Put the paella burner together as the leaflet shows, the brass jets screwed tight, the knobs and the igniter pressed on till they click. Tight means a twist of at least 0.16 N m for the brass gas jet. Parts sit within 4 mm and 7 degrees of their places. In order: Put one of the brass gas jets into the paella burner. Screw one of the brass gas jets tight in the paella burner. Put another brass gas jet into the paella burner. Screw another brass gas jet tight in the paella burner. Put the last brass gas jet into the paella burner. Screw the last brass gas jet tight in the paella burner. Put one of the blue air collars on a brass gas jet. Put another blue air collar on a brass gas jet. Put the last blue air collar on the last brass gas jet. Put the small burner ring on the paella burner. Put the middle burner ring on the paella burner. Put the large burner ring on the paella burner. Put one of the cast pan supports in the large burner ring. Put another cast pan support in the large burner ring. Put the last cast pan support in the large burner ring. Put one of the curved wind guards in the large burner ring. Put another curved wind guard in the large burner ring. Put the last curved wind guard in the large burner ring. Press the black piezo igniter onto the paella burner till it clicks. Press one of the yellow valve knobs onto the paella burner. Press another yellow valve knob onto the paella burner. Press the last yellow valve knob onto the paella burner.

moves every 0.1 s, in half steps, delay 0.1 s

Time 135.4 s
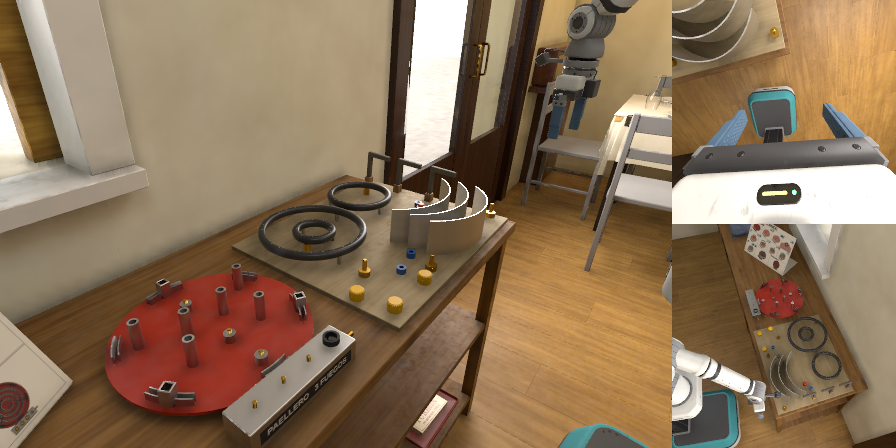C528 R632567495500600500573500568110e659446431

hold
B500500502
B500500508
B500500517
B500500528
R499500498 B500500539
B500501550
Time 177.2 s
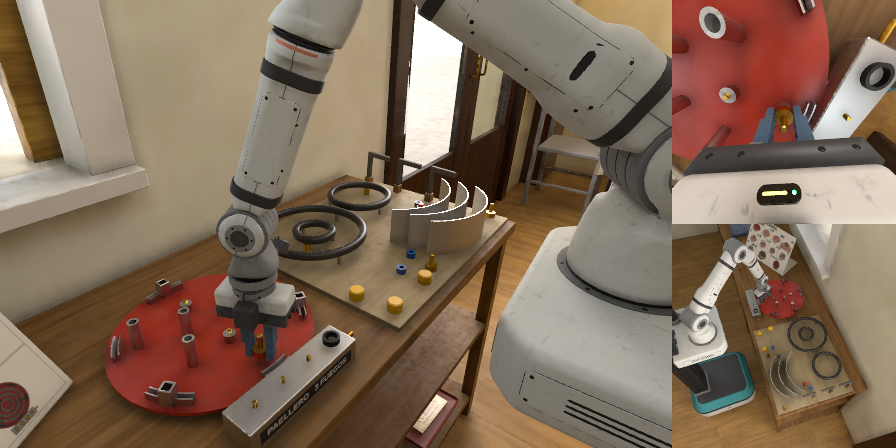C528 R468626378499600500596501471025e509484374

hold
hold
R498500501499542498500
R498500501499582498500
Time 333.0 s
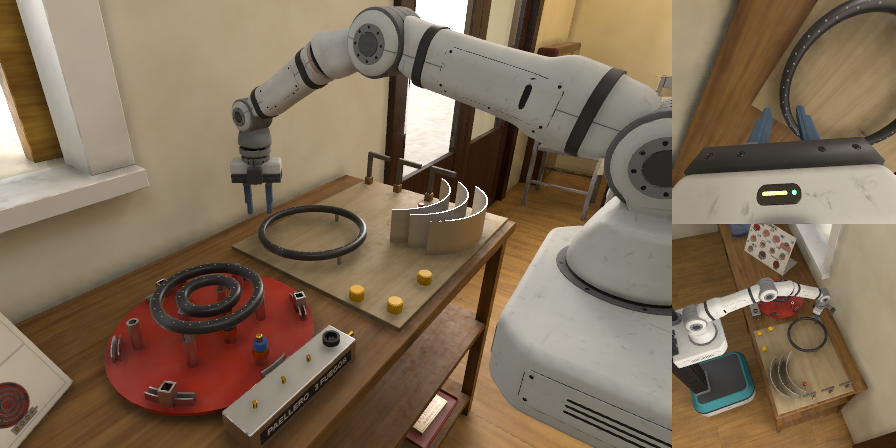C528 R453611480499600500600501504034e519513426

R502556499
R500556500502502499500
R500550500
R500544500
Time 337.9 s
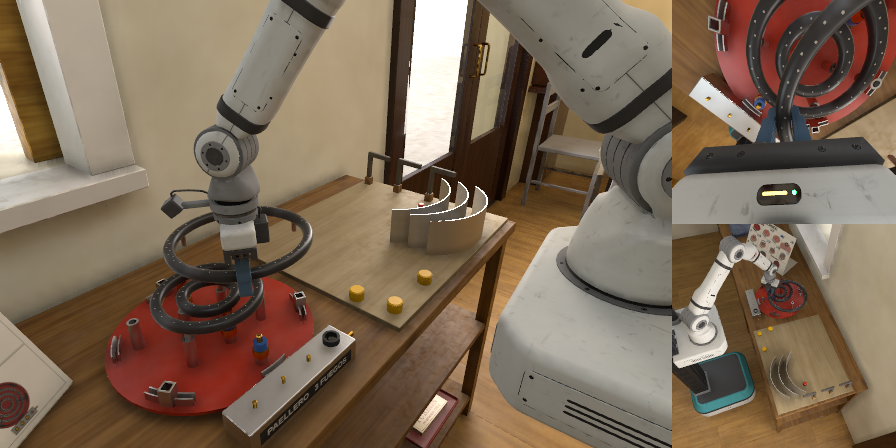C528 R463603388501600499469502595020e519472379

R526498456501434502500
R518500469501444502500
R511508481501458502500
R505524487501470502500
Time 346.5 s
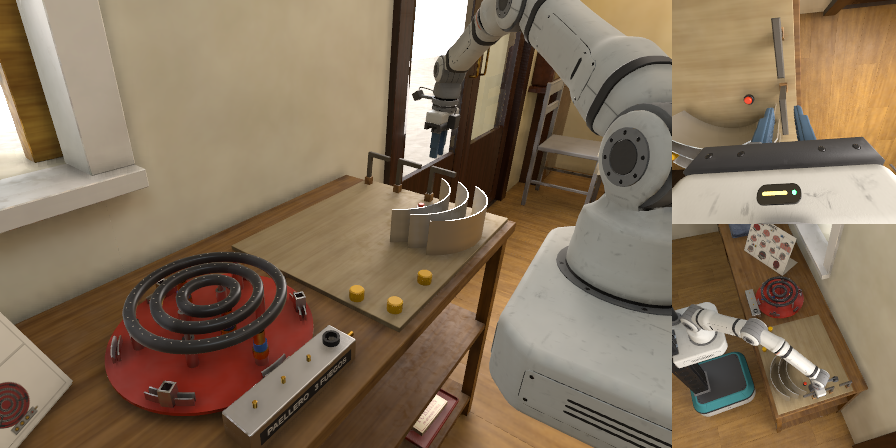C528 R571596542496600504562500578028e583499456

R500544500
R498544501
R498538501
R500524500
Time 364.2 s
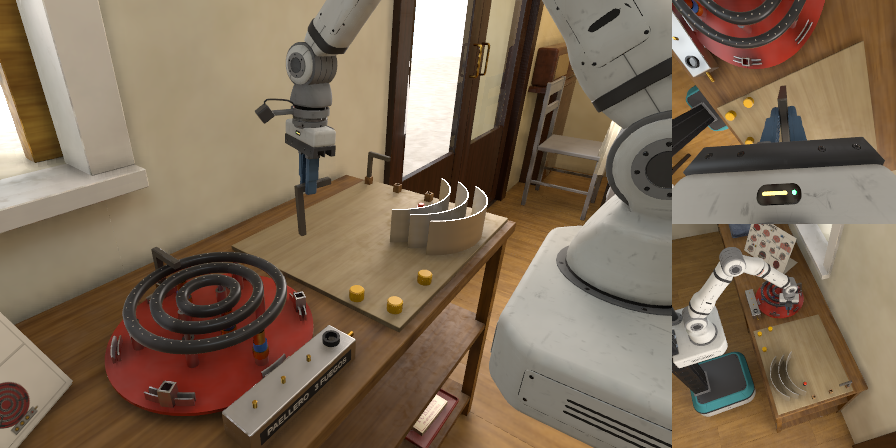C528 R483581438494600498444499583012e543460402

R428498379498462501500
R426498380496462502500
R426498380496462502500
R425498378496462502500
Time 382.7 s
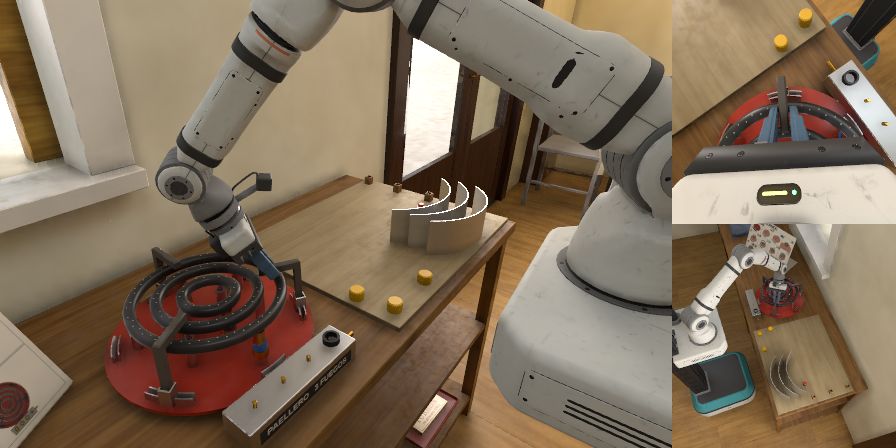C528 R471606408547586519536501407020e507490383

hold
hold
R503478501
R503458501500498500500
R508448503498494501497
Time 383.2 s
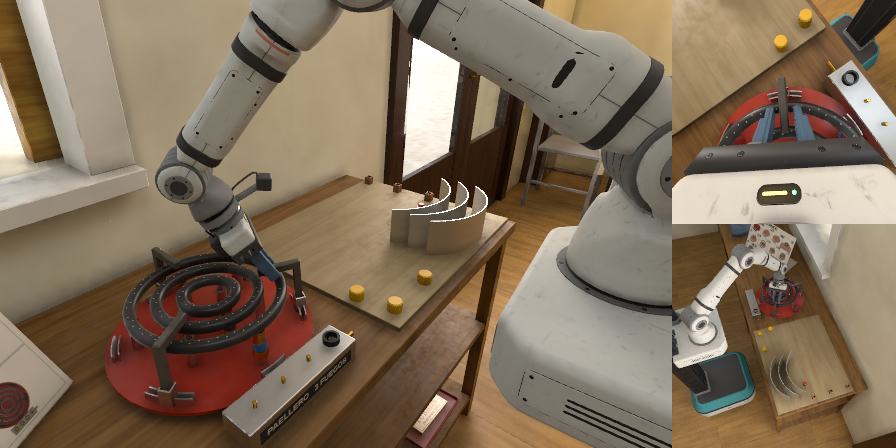C528 R471605408547586519536501407027e508489383

R515456508493488499500
R532474520486476498500
R549490532477462498500
R572500543467444496500
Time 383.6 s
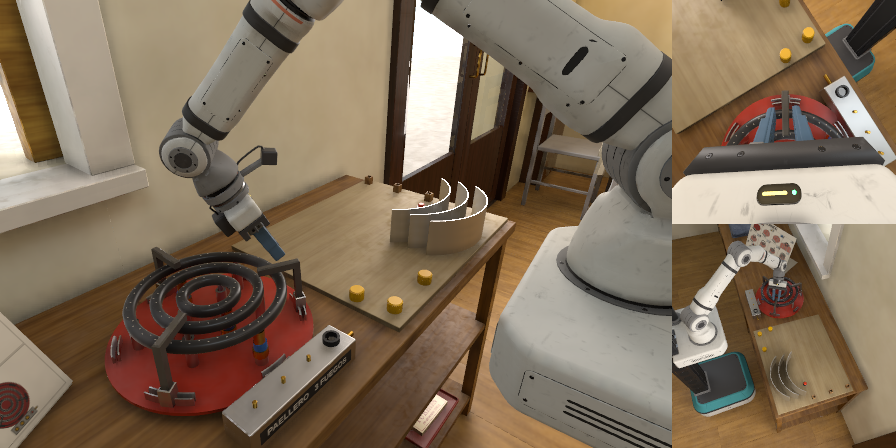C528 R474597410545587519544496410024e513481384

R588500553461428497500
R600502558459420498500
R603502561459418498500
R601502562461414497500
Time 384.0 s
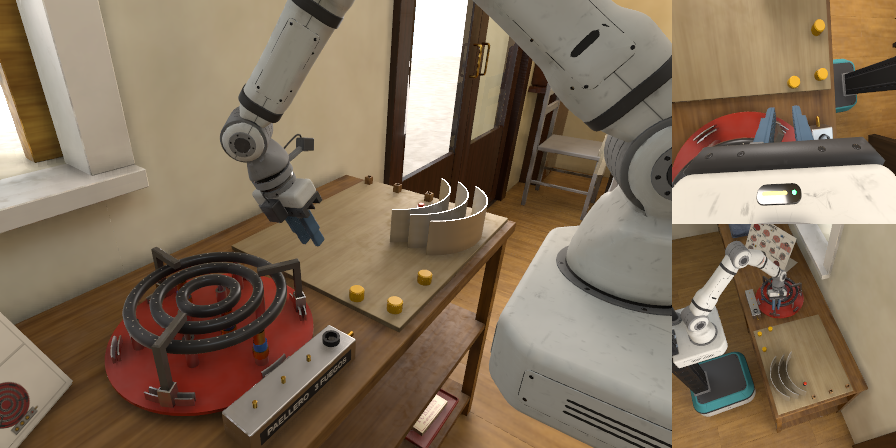C528 R491597421539591516579476444024e523471391

R601502562463414498500
R601502562464412500500
R602500559467412501500
R601500562469412500500
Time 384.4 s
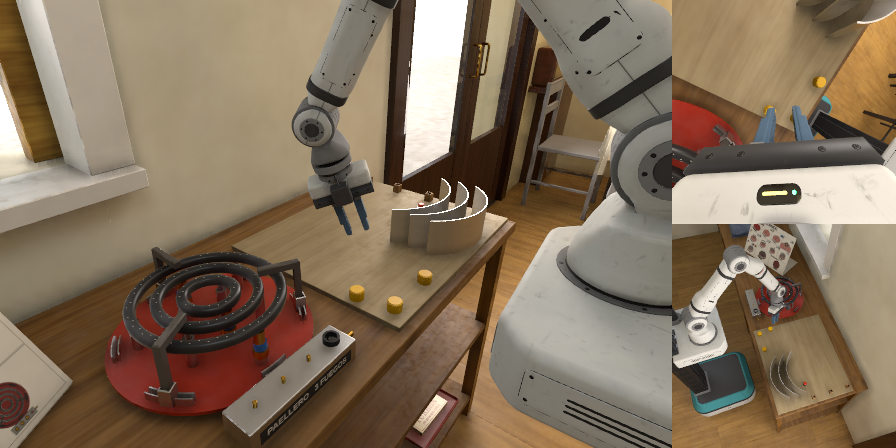C528 R512598434531594512594468508024e536464400

R600502560471410501500
R601502562472410502500
R600500560475410503500
R600500560478410504500
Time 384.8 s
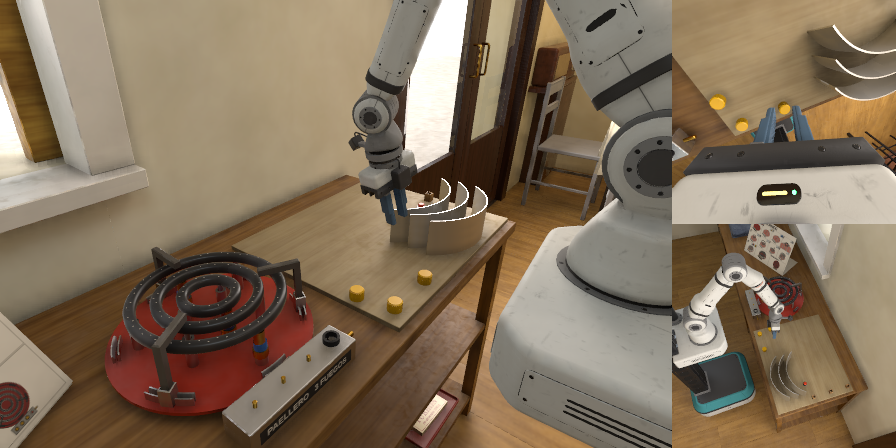C528 R533598447523597509569477568024e550459410

R596502560479410503500
R592502557482414504500
R589502555485418505500
R588500553487418504500
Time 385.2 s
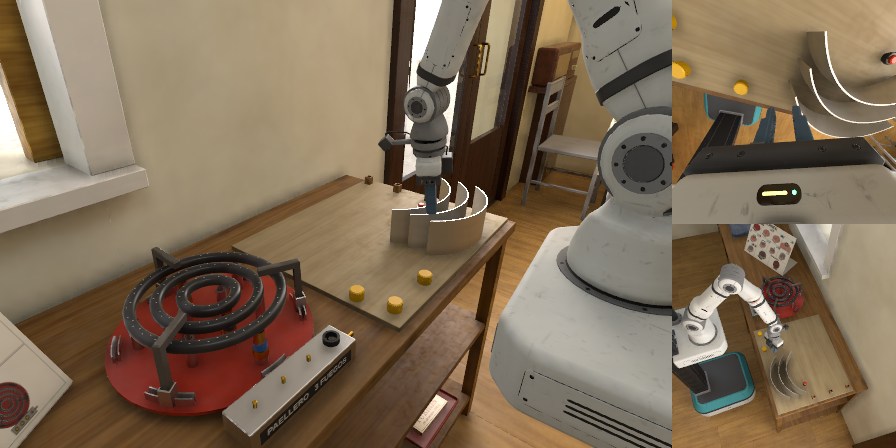C528 R553599460514599506515492598024e565458418

R588500553487418506500
R587502556488418508500
R589502555491418509500
R585502552493420508500
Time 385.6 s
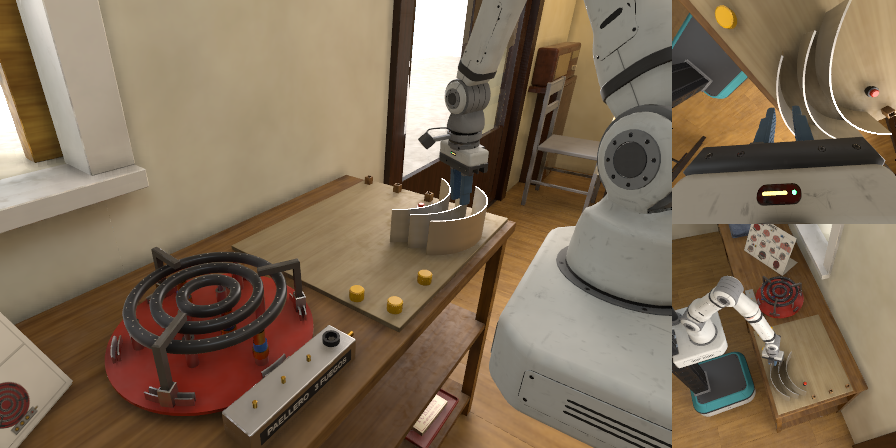C528 R571599471507600503459500591024e578459425

R570502544496432506500
R551506533497450504500
R531518518499470503500
R516524510498484501500
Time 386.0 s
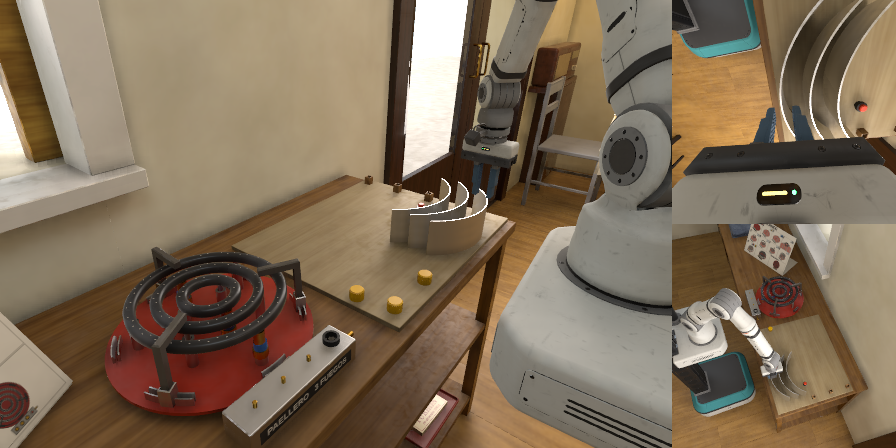C528 R586600480501600501422501562024e589462430

R506516504500494500500
hold
hold
hold
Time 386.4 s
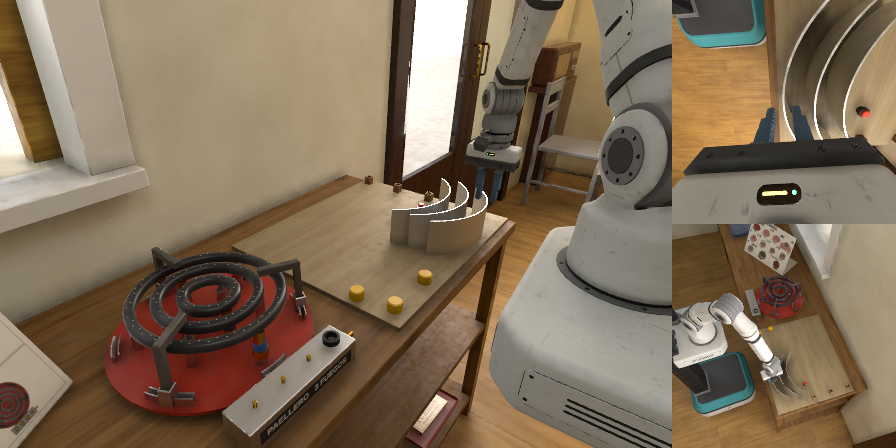C528 R588603482500600500418500557024e590465433

hold
hold
R500518500
R500538500
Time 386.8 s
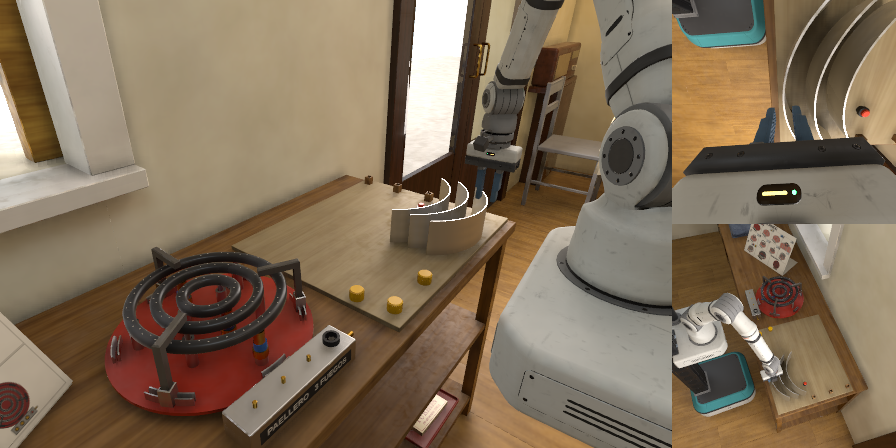C528 R588603482501600500418500557024e590465433

R501550502
R501548502501500502500
R502542499
R500534500
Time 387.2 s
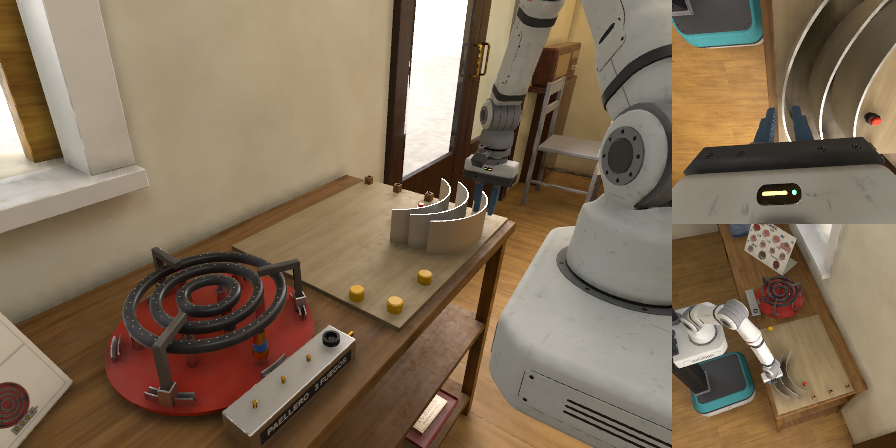C528 R589613482500600500418500557024e590471439

R500520500
hold
hold
R500498500500500500476
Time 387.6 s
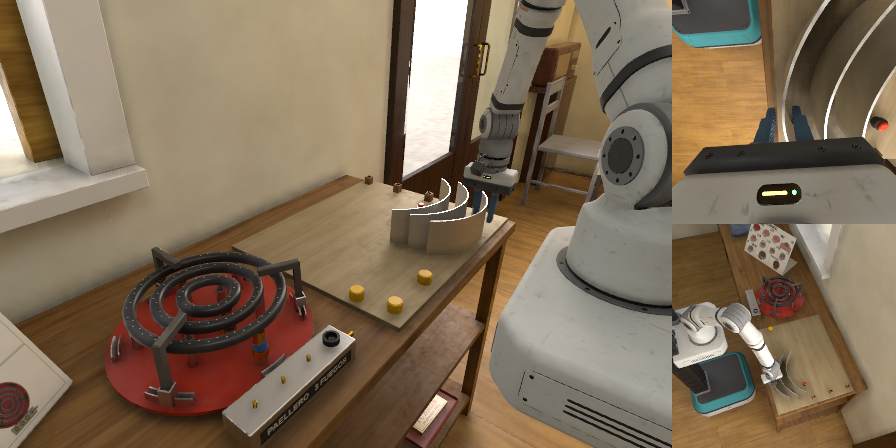C528 R589616482500600501418499557024e590474442

hold
hold
hold
hold
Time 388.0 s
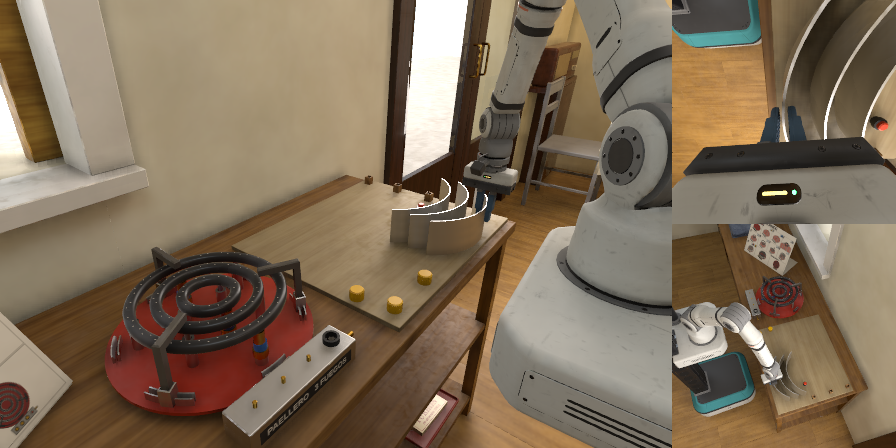C528 R589616482500600501418500557007e590474441

hold
hold
hold
R500480500
R500458500
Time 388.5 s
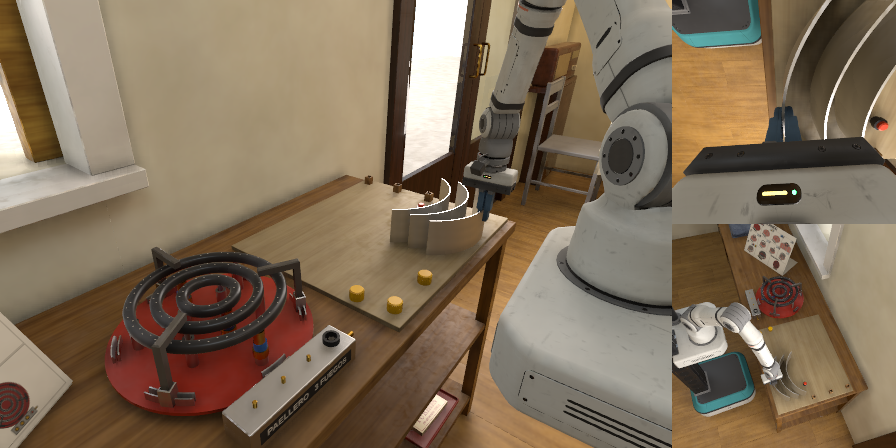C528 R589616482500600500418500557003e590474441

R500426500
R500402500
R500382500
R499380498
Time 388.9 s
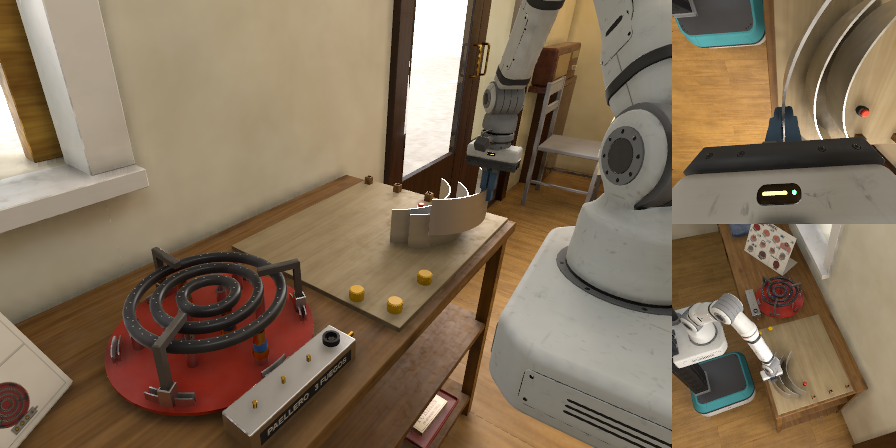C528 R589600482500600501418500557003e591465433

R494396496500502500500
R488420493500504500500
R475444485500508500500
R462462476498514501500
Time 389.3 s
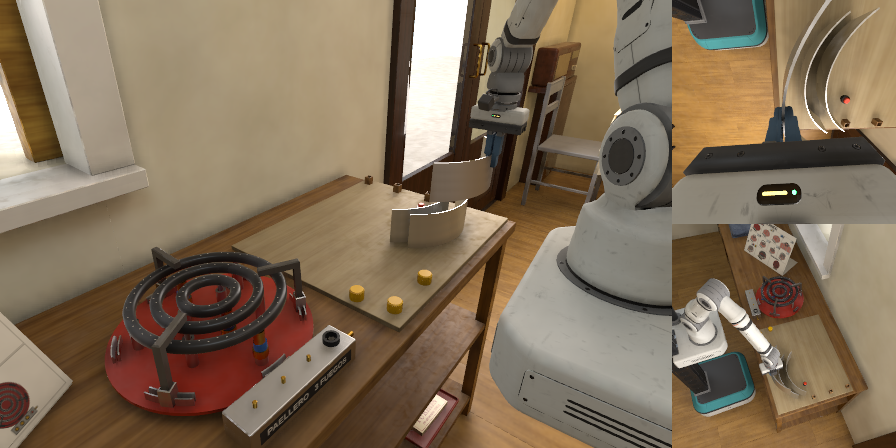C528 R587580480500600501419500558003e591454419

R440478463498520501500
R421490452500526500500
R401496437500532500500
R388498430500538500500
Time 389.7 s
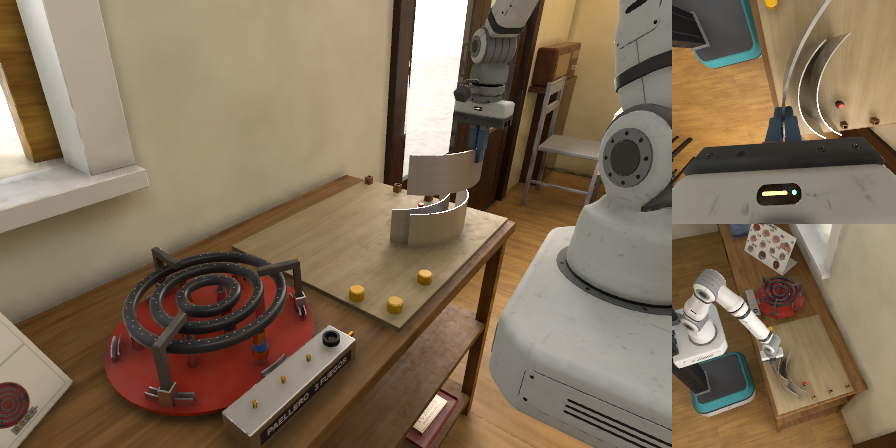C528 R573576472500600501429500571003e586449411

R379498425501540502500
R377500424499540503500
R377500424499540503500
R376498427498540501500
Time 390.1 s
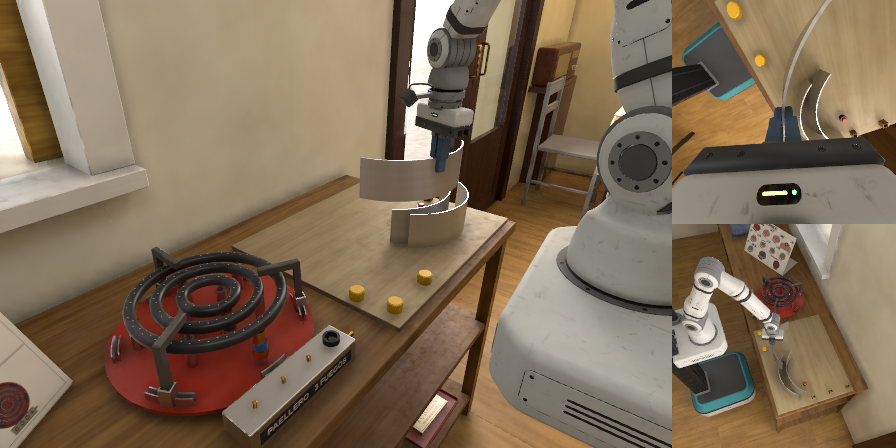C528 R549576456500600501452500588003e576447403

R376498427500540500500
R374498428501540502500
R374500428499542503500
R372498429499542503500
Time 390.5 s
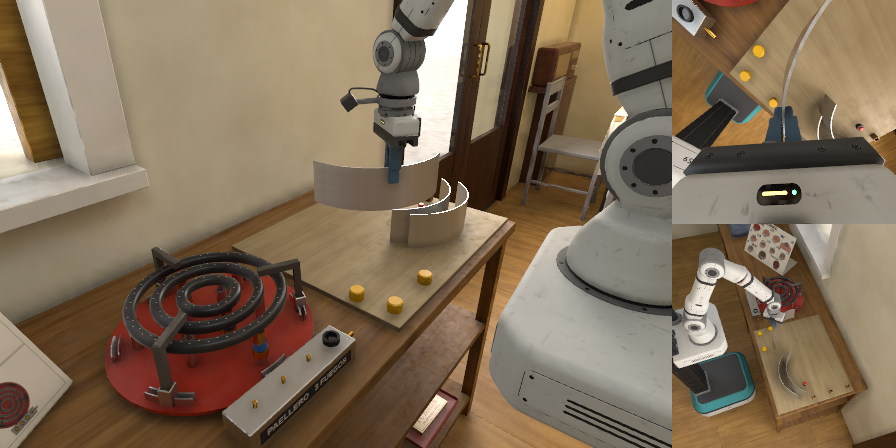C528 R523576441501600501480499598003e565447397

R371500431499540503500
R371500431501540502500
R371500431501540502500
R369498432498540501500
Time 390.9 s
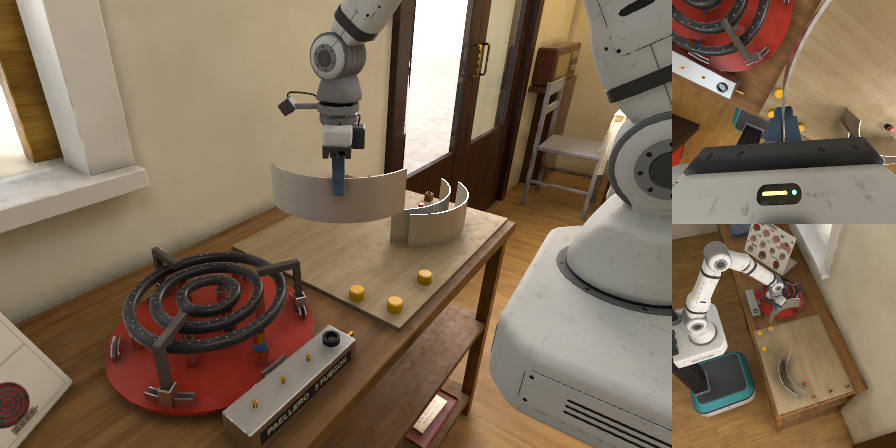C528 R497576426500600501510499600003e553450392

R370498434499540503500
R368500435501542502500
R368500435501542502500
R368500435499542503500
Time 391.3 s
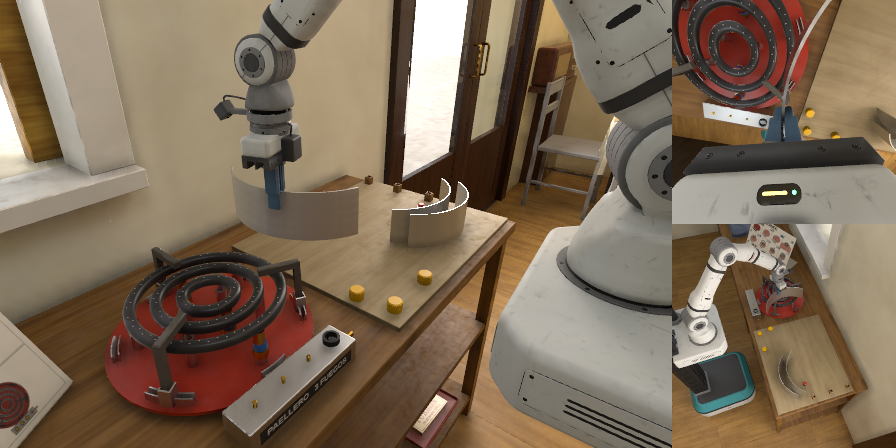C528 R470576412501600501538499592003e538457387

R368500435499540503500
R367500436501540502500
R367500436501542502500
R367500438501542502500
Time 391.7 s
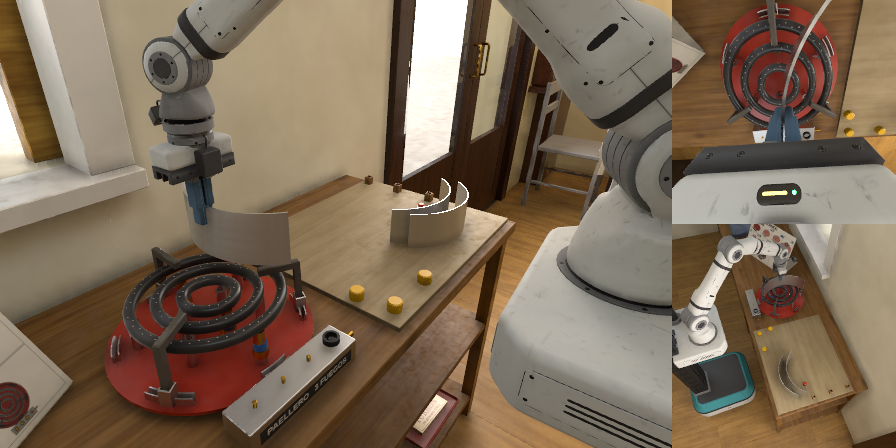C528 R443576398500600500564499577003e523468381

R372498442499542503500
R377500444499540503500
R394504451500534500500
R415508461500526500500
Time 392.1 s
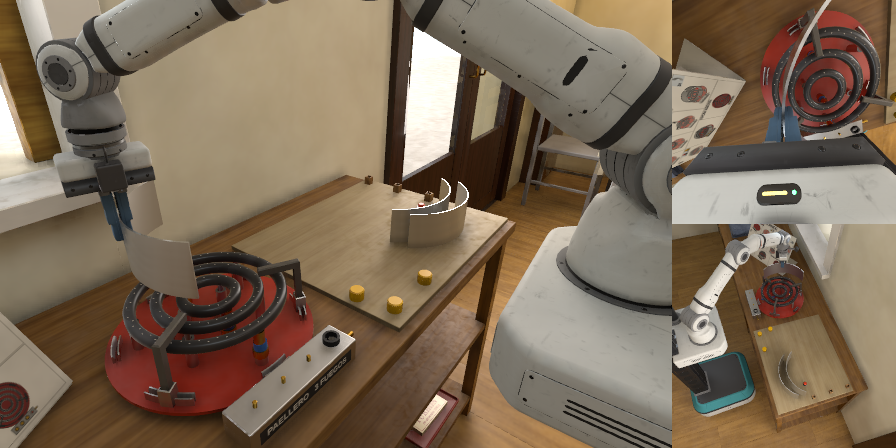C528 R418576385500600500584500555003e508487375

R439520474501520502500
R457534481501514502500
R474556488501508502500
R487576495
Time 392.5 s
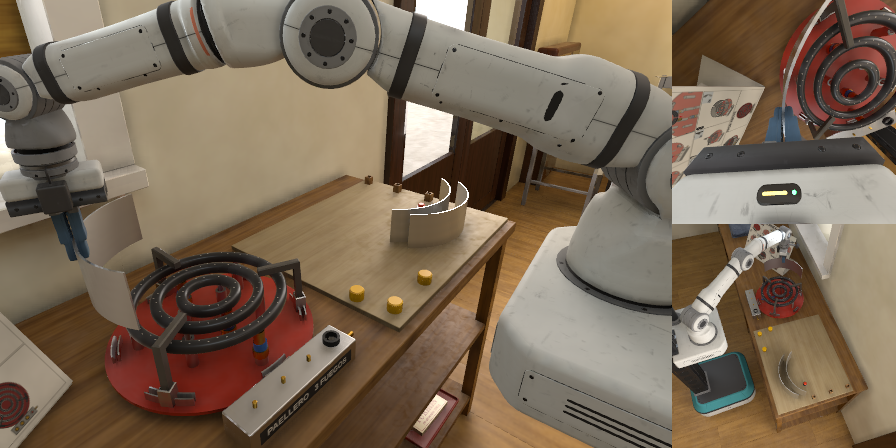C528 R406582380500600500590500543003e498508372

R496590500
R500592500
R502576499
R503550501
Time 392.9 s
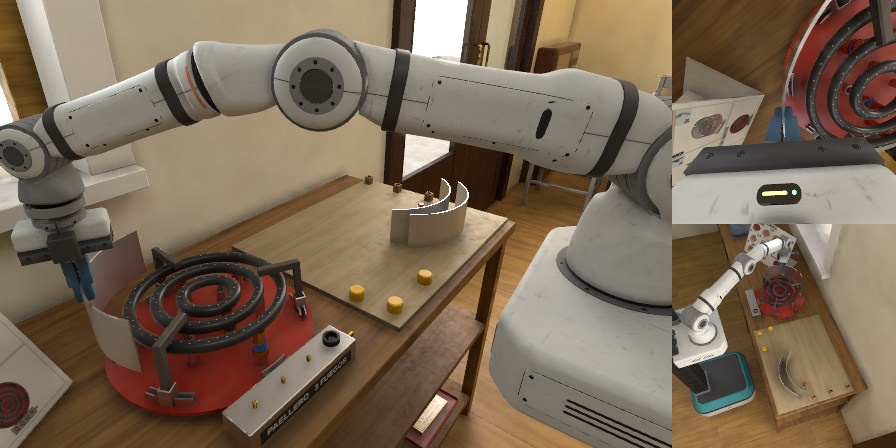C528 R405601379500600500590500543003e495519372

R501522502
hold
R500498500
hold
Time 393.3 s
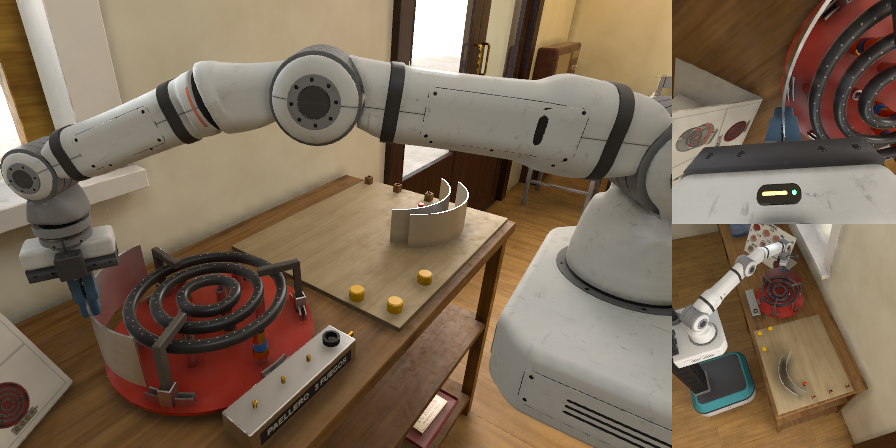C528 R405606379499600500590500543003e495523372

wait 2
R504496500
R508498503
R512498503
R512498503
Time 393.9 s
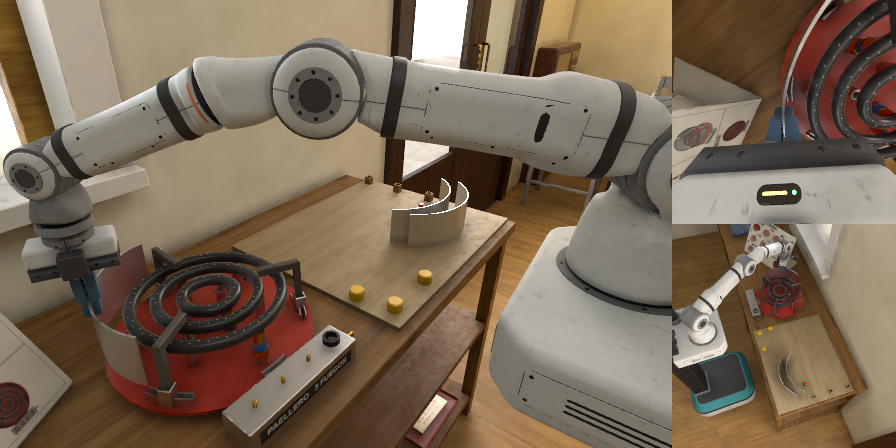C528 R406606380499600500590500543003e495521372

R512498503
R512500503
R508504503
R505506502
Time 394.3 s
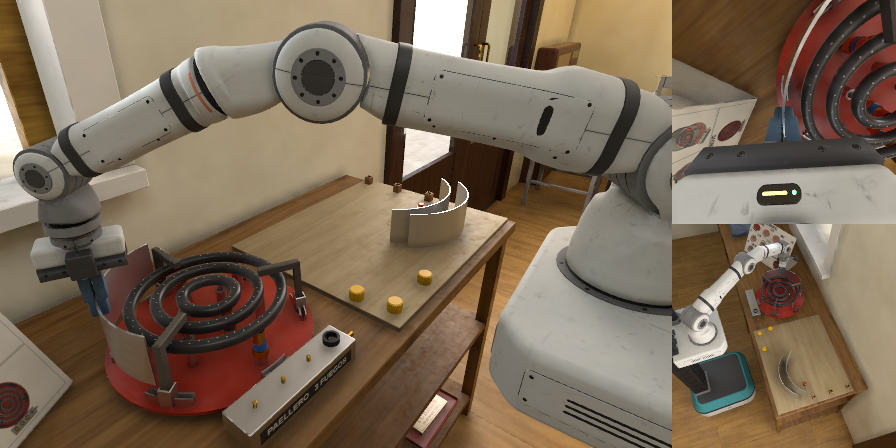C528 R408606380499600500590500543003e496517372

R503508501
R502510499
R500510500
R500510500
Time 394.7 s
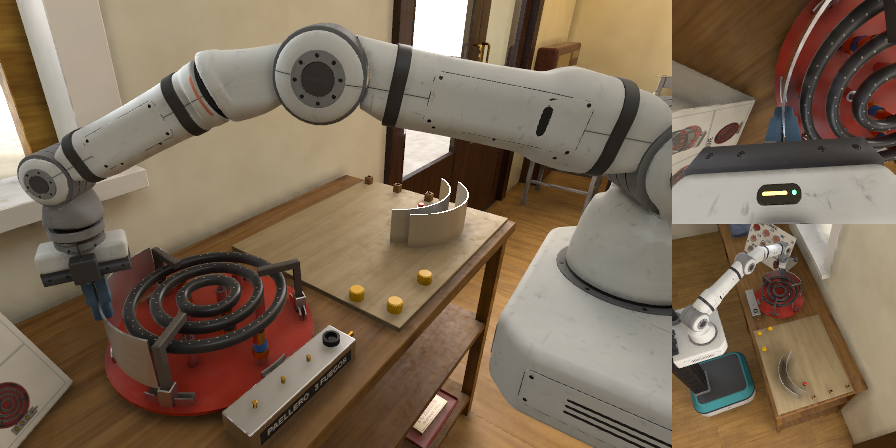C528 R408608380499600500590500543003e496517373

R500510500
R502510499
R502510499
R500508500
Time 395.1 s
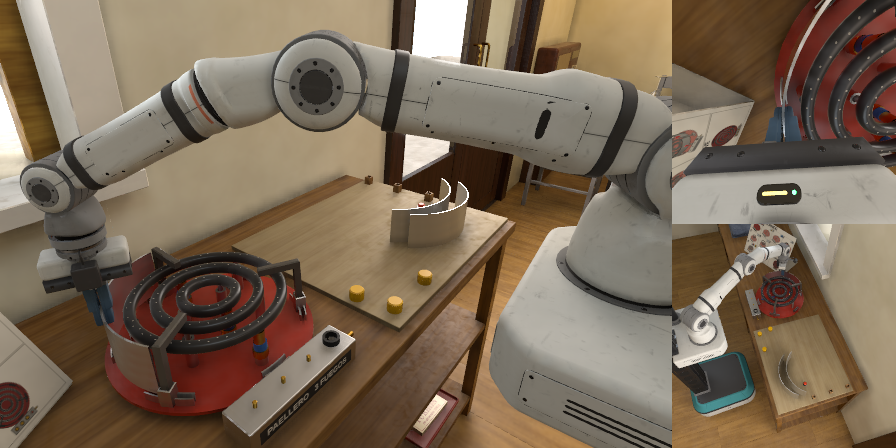C528 R408611380499600500590500543003e495519373

R500508500
R502510499
R502510499
R502510499
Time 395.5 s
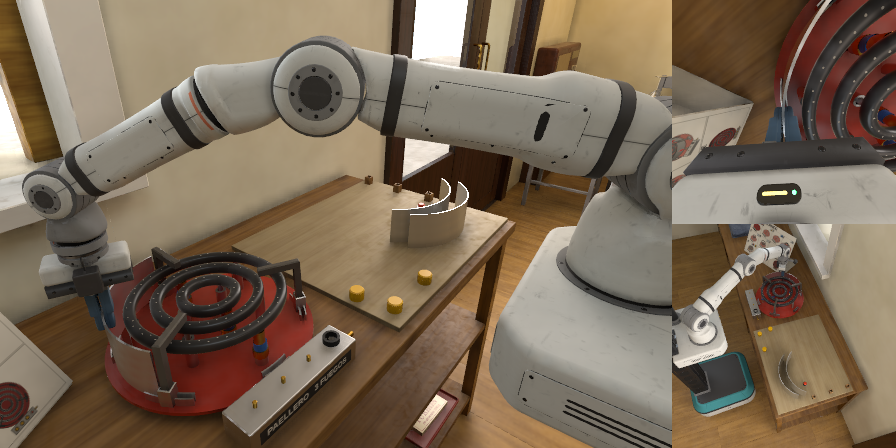C528 R408613380499600500590500543003e495521373

R500508500
hold
hold
R502502499500500500514
hold
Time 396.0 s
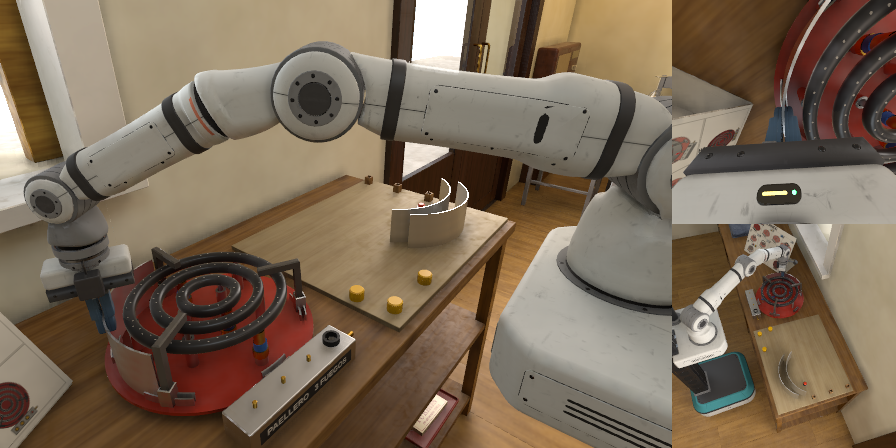C528 R408614380499600500590500543003e495522373

hold
hold
hold
hold
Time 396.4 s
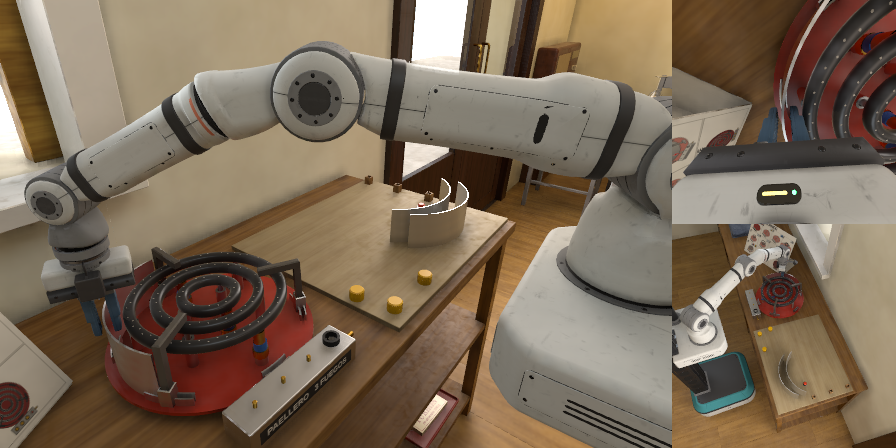C528 R408615380500600500590500543017e495522373

R498474501
R501448502
R507428505500502500500
R516430510500504500507
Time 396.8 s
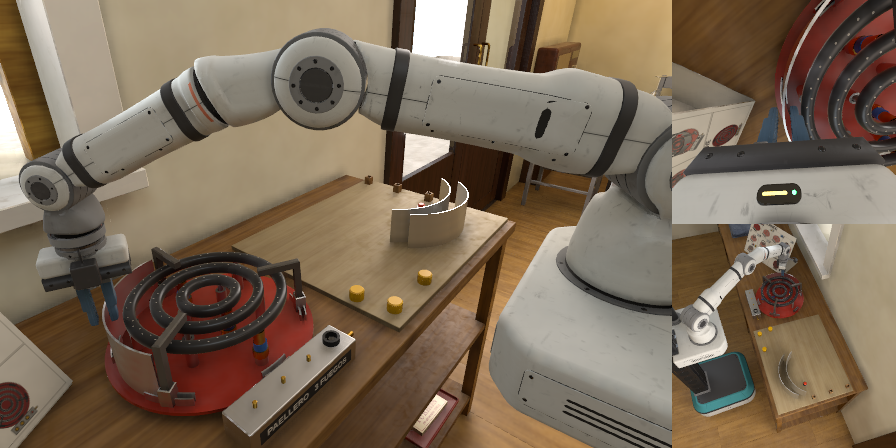C528 R408608381499600500590500543017e495519373

R533446522500506500500
R557470535500510500500
R587488551499516498500
R607496566499520498500
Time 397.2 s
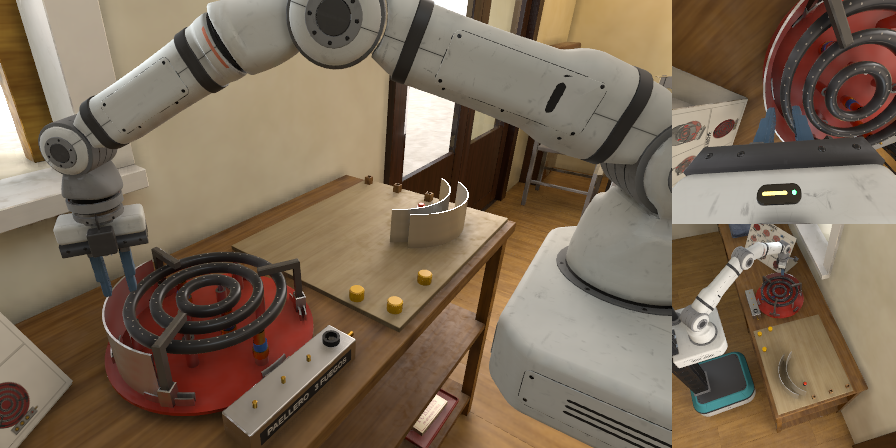C528 R417599386499600500593501538024e500503375

R621498575500522500500
R624498577500524500500
R626500577499524498500
R623500576499524498500
